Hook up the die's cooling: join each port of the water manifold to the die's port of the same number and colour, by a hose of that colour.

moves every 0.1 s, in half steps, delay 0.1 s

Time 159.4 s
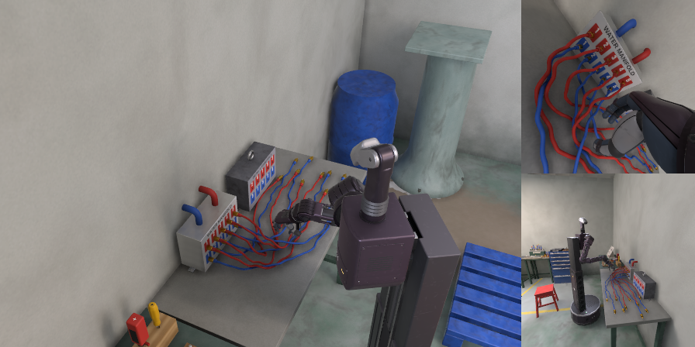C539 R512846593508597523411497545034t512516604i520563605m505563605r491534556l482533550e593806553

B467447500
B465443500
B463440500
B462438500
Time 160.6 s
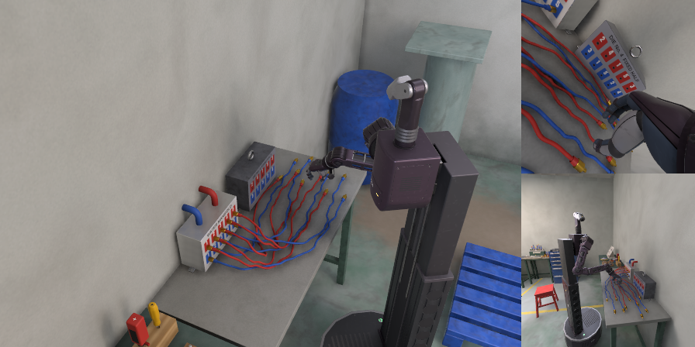C539 R550846672508597522411497545034t512516604i520563605m505563605r491534556l482533550e631806631

B468448500
B471453500
B474457500
B478464500
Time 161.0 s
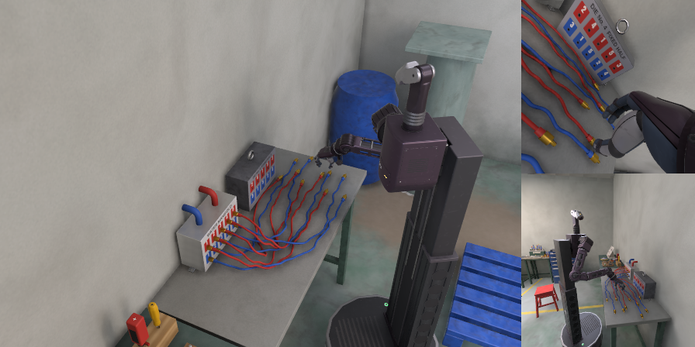C539 R561847694508597522411497545034t512516604i520563605m505563605r491534556l482533550e642806654

B481469500
B485475500
B489481500
B493488500
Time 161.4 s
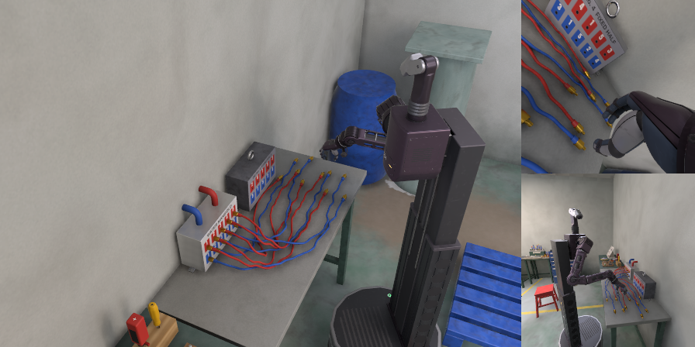C539 R567846706508597522411497545034t512516604i520563605m505563605r491534556l482533550e649806668

hold
hold
hold
B500500500 E506502
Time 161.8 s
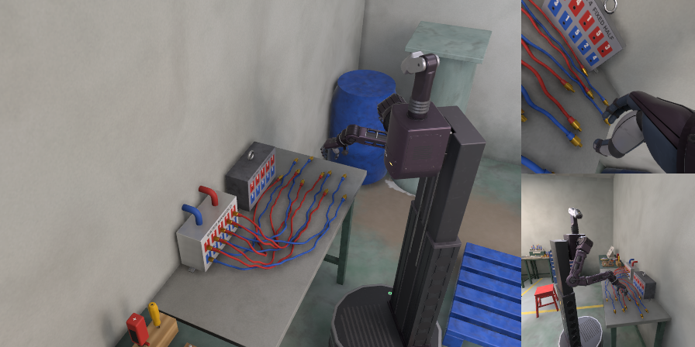C539 R568846708508597523411497545034t512516604i520563605m505563605r491534556l482533550e650806671

E527508
E555515
E575520
E573520
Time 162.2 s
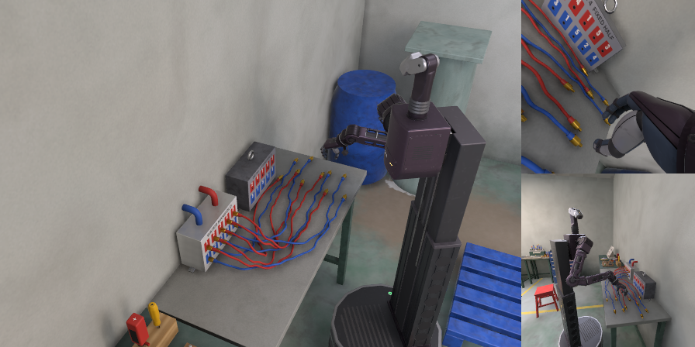C539 R568847709508597522411497545034t512516604i520563605m505563605r491534556l482533550e650806671

E551514
hold
hold
hold
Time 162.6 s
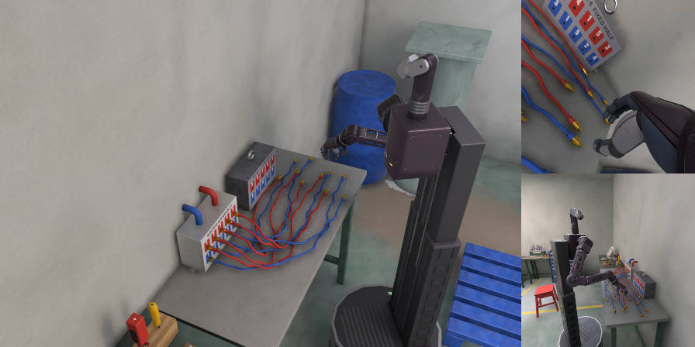C539 R568846708508597523411497545034t512516604i520563605m505563605r491534556l482533550e650806671

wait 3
R499502499
R499512499e499512501
R499526499e499528501
R498540496e500542503
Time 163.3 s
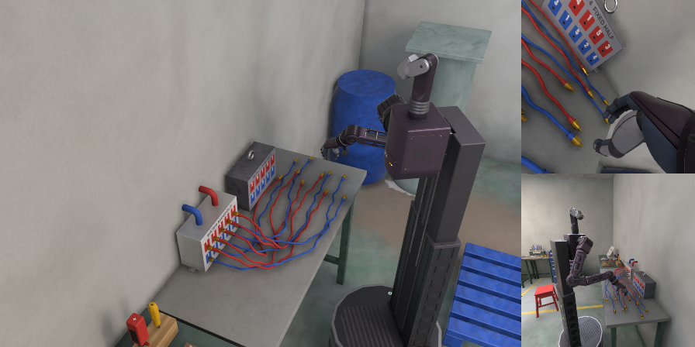C539 R568847709508597523411497545034t512516604i520563605m505563605r491534556l482533550e650806671

R499542499e500544503
R499532499e500534503
R499516499
hold
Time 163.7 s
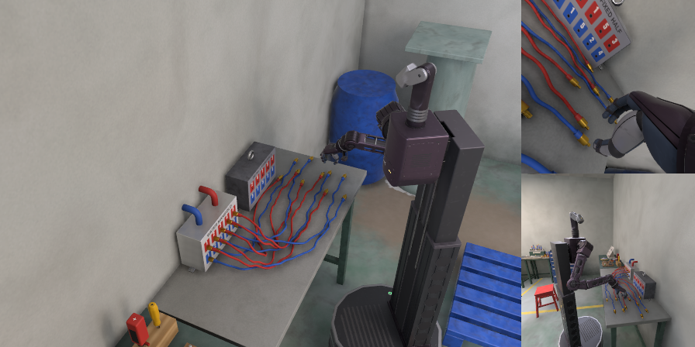C539 R568855709508597522411497545034t512516604i520563605m505563605r491534556l482533550e650814671

hold
hold
R499502499i500499500m500498500
R500510506503500500500t501505500i500497500m500497499
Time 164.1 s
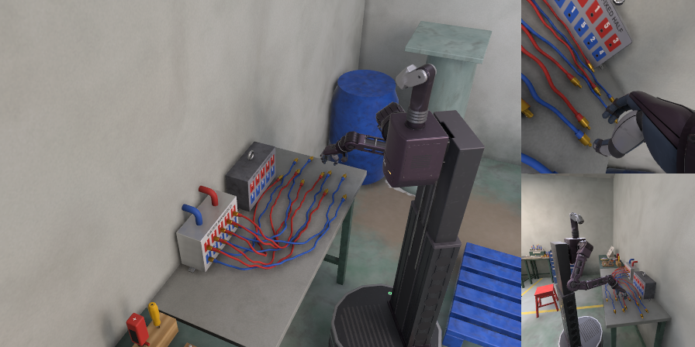C539 R568855709508597523411497545034t512516604i520563605m505563605r491534556l482533550e650815671

R502522513508500500500t502522495i499489498m500489497r500500498l501500499
R504542520510500498500t501505499i500497499m500497499r500500499l501500500
R505556524508500500500t502521493i499488497m500488497r500500498l500500499
R504554522507500501500t499491502i500503501m500503501r500500501l500500501
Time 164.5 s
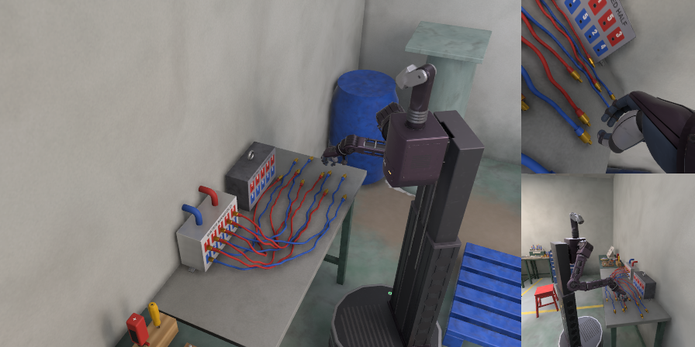C539 R569861712509596527411495545015t513528602i520556604m505555604r491534555l482533549e650816670

R502542515506500500500t499490503m500504502
R500522506m500507502
hold
hold
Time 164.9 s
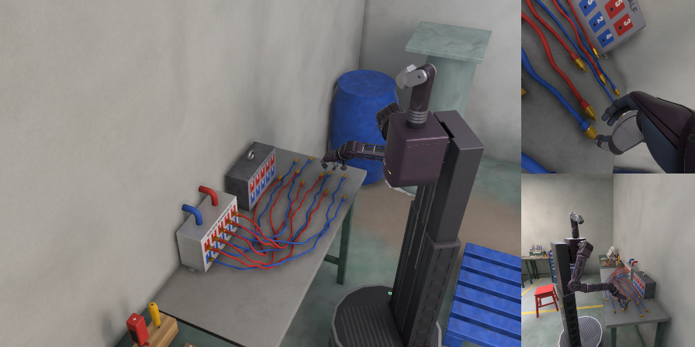C539 R570868715509595530411494545024t513521604i519558605m505558605r491534555l482533550e649817668

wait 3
R497504489
R496510480503500500500
R498520485
R500526497
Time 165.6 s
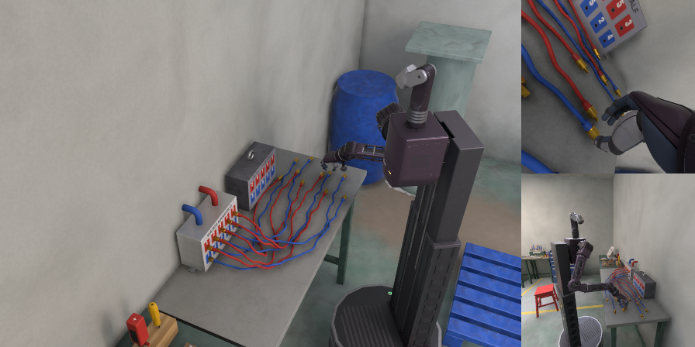C539 R569869713508595530411494545025t512520605i519558605m505559605r491534556l482533550e648819665

R502526504
R502520504
R507510498
R514502491
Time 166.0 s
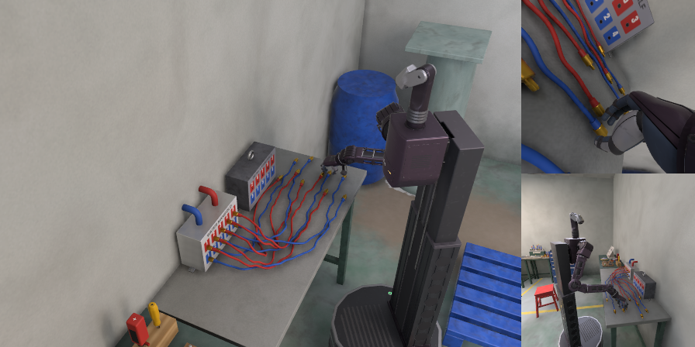C539 R570874714509595531411494545025t512520605i519558605m505559605r491534556l482533550e647819665

R519498488
R519498488e520488502
Re516486512
hold
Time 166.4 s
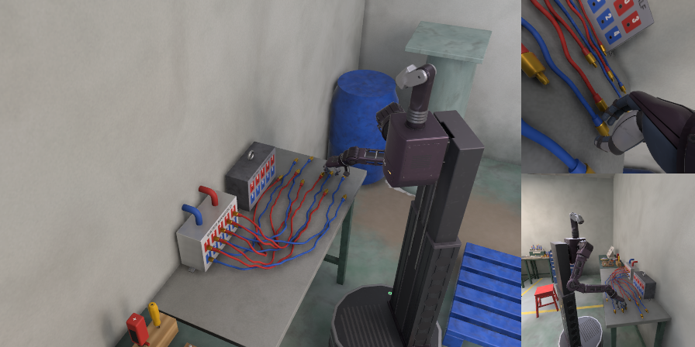C539 R573874712508595531411494545026t512520605i519559605m505559605r491534556l482533550e650818664

R494502500
R490508502i501500500
R492514500
R496518499
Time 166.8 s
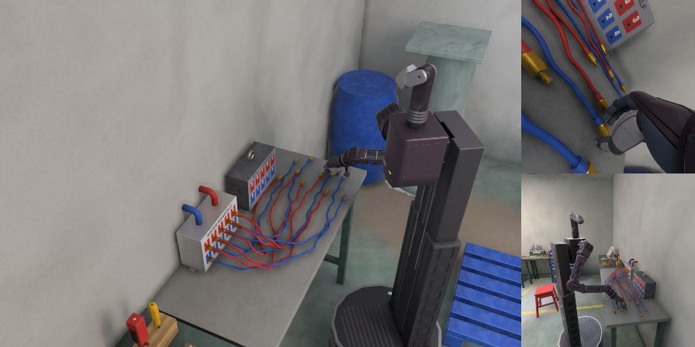C539 R573875712508595531411494545026t512520605i520559605m505559605r491534556l482533550e651817665

hold
R499506499
hold
hold
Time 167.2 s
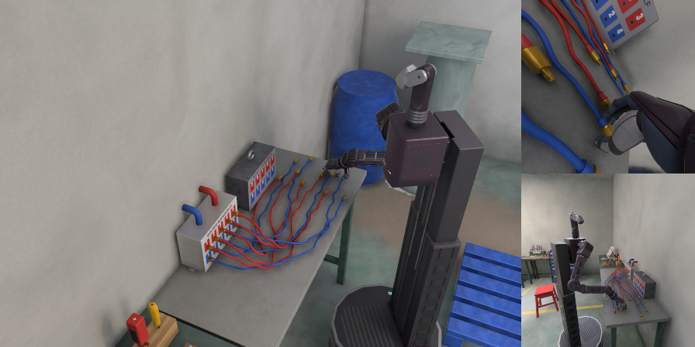C539 R572877712508595531411494545026t512520605i520559605m505559605r491534556l482533550e649818665

R494500500t500505500i499495500m500495500
R492500503
R492500503t500506500i500495500m500495500
Rt501505500i500495500m500495500
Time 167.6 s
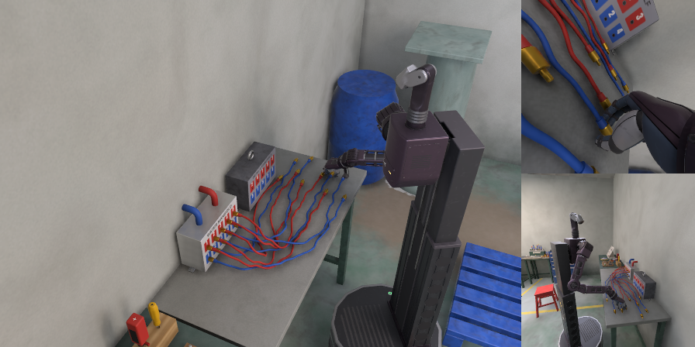C539 R572877713509595531411494545020t512523605i520555605m505556605r491534556l482533550e649818665

Rt501505500i500495500m500495500
R499500499t501500500i500495500m500500499
Rt501509497i499497498m500497498r500500499l500500499
Rt501517494i499494497m500493497r500500497l500500498
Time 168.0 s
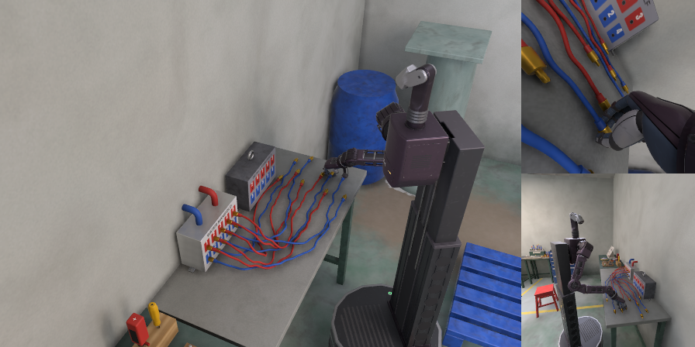C539 R571877713508595531411493545015t513524605i520552606m505553606r491534556l482533550e648818666

Rt502523491i498491496m500490496l501500498
Rt501514495i499493498m500493497l501500498
Rm499492497r500500498l501500498
Rt501513496r500500498
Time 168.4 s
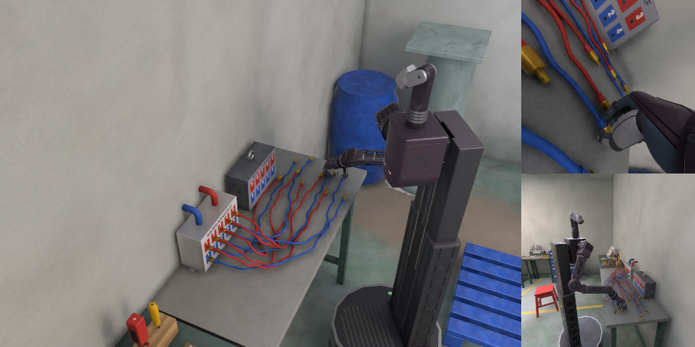C539 R571877713508595531411494545012t513527604i520552605m506553605r492534553l482533548e648818666

Rr500500498l500500498
R496490499500498500500
R492472503500494500500r500500498l500500498
R485460508501482499500
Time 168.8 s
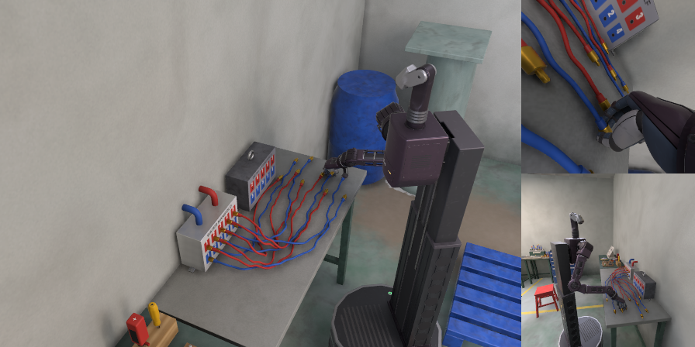C539 R571877713508595531411494544013t513527604i520552605m505553605r492534551l482533546e649818666

R478462509501470499500
R473472508500460497500t501515495i499493498r500501498l500501499
R468478508500458497500t501517494i499492497m500492497
R462482506500456497500t502519493i498491497m500491496l500501499
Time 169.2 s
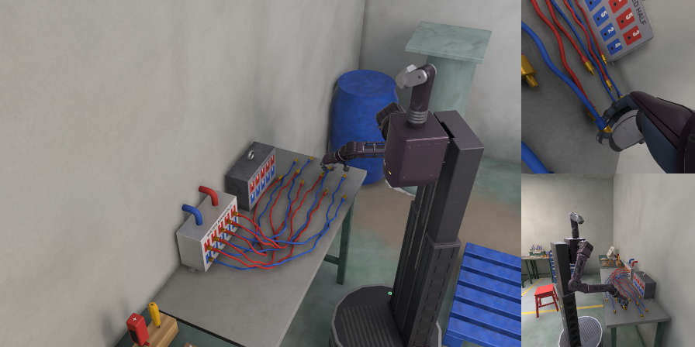C539 R567870715504595532404494528013t513527604i520552605m505552605r492534549l482533544e650811678

R453482501500456500500t502520493i498490497m500490496r500501499l500501499e468438591
R449486494500458500500e457440585
R444490487501458499500
R438494479500458497500t501514495i499493497m499493497r499501499
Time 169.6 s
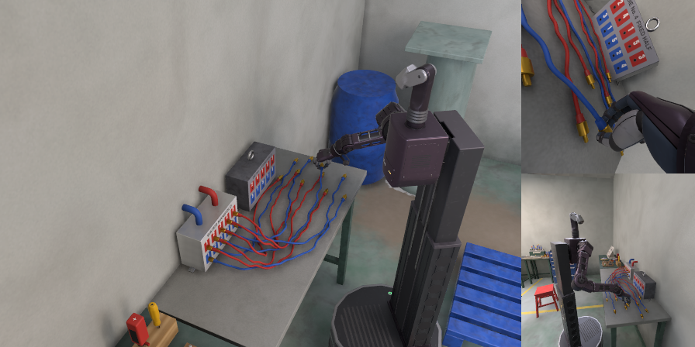C539 R558867715494594532400496496012t512527604i520551605m506552605r492535547l482535543e642798698

R432496470500456497500
R428496461499456499500t501515495
R426498451499458499500t502518494i499492498m500492497
R424500441500458500500t502520493i499491497m500491496
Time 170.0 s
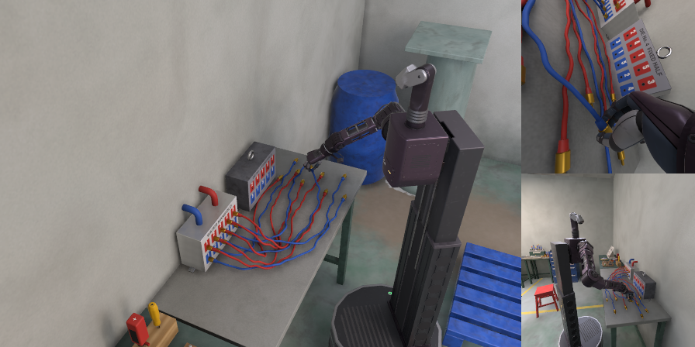C539 R546866711488595530405497470013t512527604i520551605m505552605r491536547l482535543e630791707

R421502433501456499500m500490496
R422502425500456497500t503520493m499490496
R420502421500458497500
R424504414500458497500e407508486
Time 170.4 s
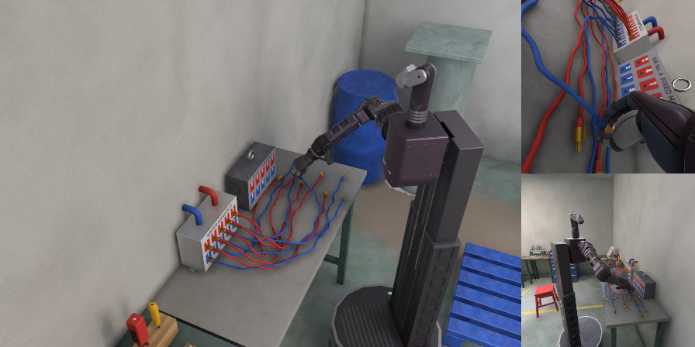C539 R530867698480595526417498444012t511527604i521550605m506553605r491536547l482535543e610786712

R424504408501458499500e420528472
R428504401499458499500
R428502398499458499500
R432502400499456499500t505520492i498492497
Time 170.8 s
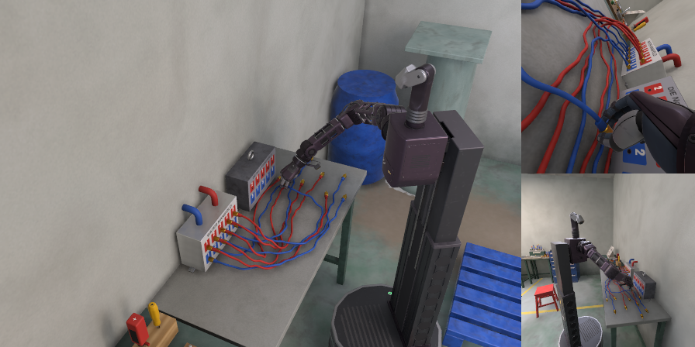C539 R515868682475595520436500423012t511527604i521550605m505553605r491536547l482535543e593790708

R435500402501456499500
R438500408500464500500
R433498411500480500500
R431498434
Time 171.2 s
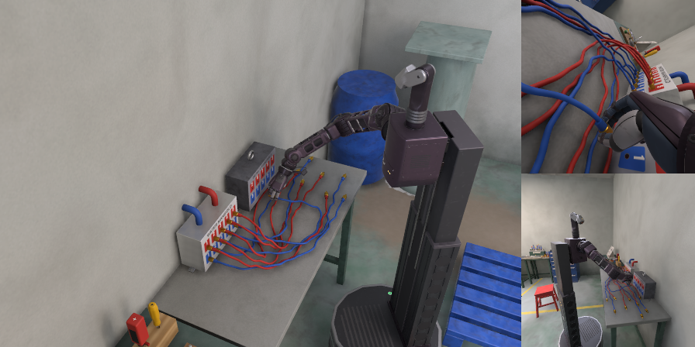C539 R502868663472595513460500409012t511527604i520550605m505553605r491536547l482535543e579798696

R435498476t506520493
R455498508
hold
R497498503
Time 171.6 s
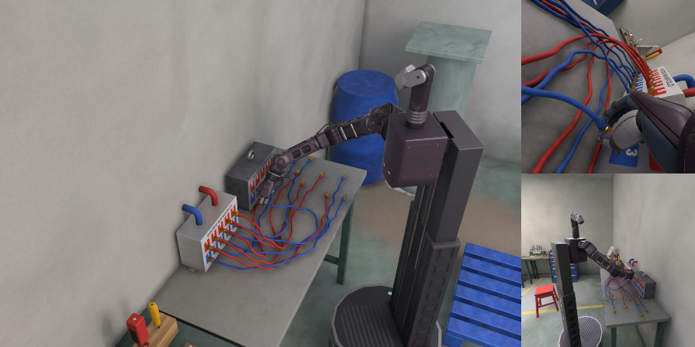C539 R490869656472595511463500407012t511527604i520550605m505553605r491536547l482535543e569801686

hold
hold
hold
hold
